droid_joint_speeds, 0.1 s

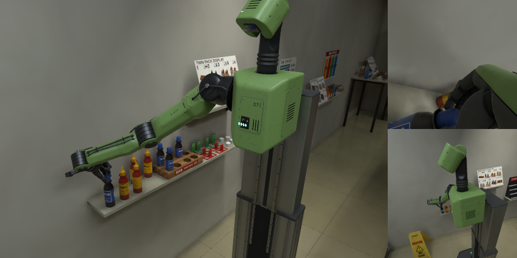R joints 21 47 39 -103 89, 244 -649 154, -43 16 -89, -65 -74 17, 23, tips 15 27 125, 24 66 125, 7 65 126, -10 40 66. Torso joints 896. Base. Camera 880 390 844, -72 -59 -36, -64 77 2

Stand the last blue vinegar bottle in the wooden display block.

[0.02, 0.00, -0.04, 0.03, -0.01, 0.93, 0.001, -0.029, -0.009, 0.000, -0.015, 0.000, 0.000, 0.037, -0.008, 0.000, 0.000, 0.000, -0.001, 0.000, 0.000, 0.00]
